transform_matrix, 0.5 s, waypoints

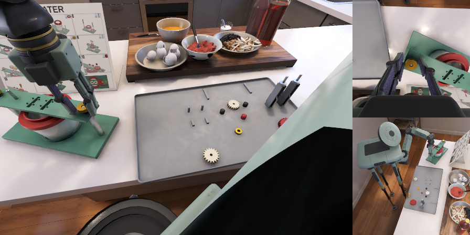R 563 -40 150, 0 0 -100, 50 87 0, 38. Base. Head -40 50. Camera 215 -49 422, 49 -41 -77, -64 -76 0
matrix: -0.866 0.500 -0.001 0.563 0.500 0.866 0.001 -0.040 0.001 0.001 -1.000 0.150; gripper: 0.038
base: 0.000 0.000 0.000
head: -0.700 0.881

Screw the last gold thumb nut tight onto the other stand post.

matrix: -0.972 0.236 -0.001 0.562 0.236 0.972 0.002 -0.041 0.002 0.001 -1.000 0.150; gripper: 0.017
